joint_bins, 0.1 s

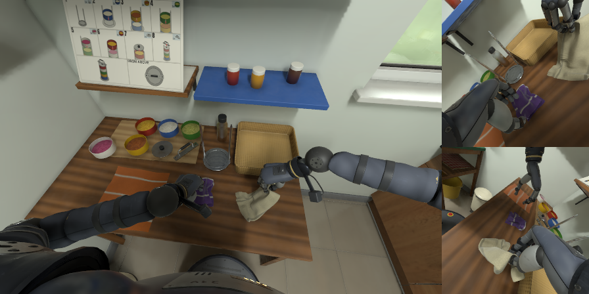R joints 69 51 -100 108 95 -39 -45, 414 -120 154, 0 0 -100, -1 100 0, 0, tips 14 35 125, 21 49 125, 4 49 125, -13 47 122, -28 49 109. L joints 13 47 -57 136 4 -78 59, 356 133 152, 0 0 -100, -98 20 0, 42, tips 15 -18 125, 21 -75 126, 4 -76 126, -13 -76 122, -27 -78 110. Torso joints 847. Base. Head 8 52. Camera 125 11 751, 61 9 -79, 14 -99 0

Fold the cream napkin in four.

129 130 122 124 135 132 118 0 128 128 128 128 128 128 128 128 128 128 128 128 128 128 128 128 128 128 128 128 128 128 112 128 128 128 128 128 128 128 128 128 128 128 128 128 128 128 128 128 128 128 128 128
